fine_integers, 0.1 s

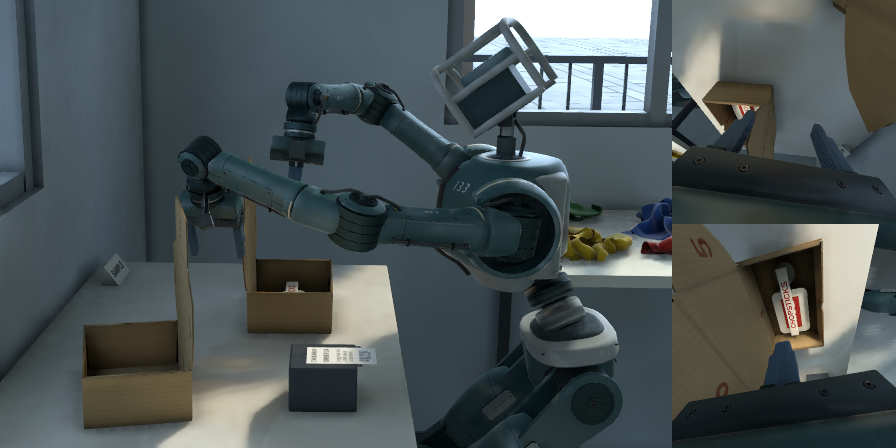R 454 -66 244, 10 23 -97, -99 -1 -10, 0. L 584 166 190, -8 -44 -89, 98 -18 0, 78. Base. Camera 370 2028 668, 0 -97 -22, -100 0 1
45393,-6612,24352,-20755,20259,1393,0,58381,16557,18987,21516,17929,-5055,7792,0,0,0

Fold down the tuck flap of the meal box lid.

45514,-7421,29560,-20852,20353,256,25,58384,16563,19006,21514,17928,-5050,7792,-1,21,-1
